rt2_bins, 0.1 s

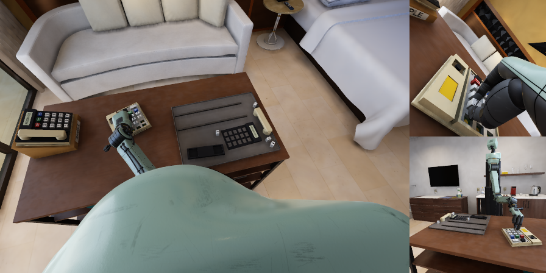R 726 186 844, 35 -16 -92, 93 19 32, 2, tips 20 41 148, 21 71 149, 8 54 76, -13 52 68. Base. Head -20 60. Camera 92 -23 1646, 46 -17 -87, -35 -94 0

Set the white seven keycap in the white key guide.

0 127 129 128 129 130 127 255 128 128 128 128 128 128 128 128 128 128 128 128 128 128 128 128 128
